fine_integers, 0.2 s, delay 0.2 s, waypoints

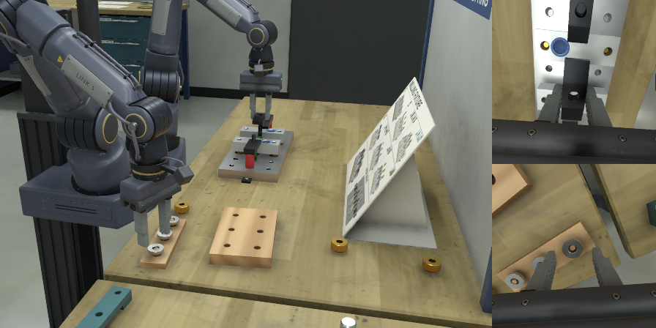R 316 -426 60, 0 0 -100, -34 -94 0, 47. L 381 170 125, 0 0 -100, -100 -5 0, 29. Base. Camera 695 -1230 559, -23 90 -38, 97 25 1
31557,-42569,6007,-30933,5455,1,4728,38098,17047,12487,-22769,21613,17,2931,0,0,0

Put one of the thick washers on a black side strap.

31548,-42529,4622,-30883,5478,27,4728,38144,17062,11778,-22805,21599,42,1625,-2,0,0
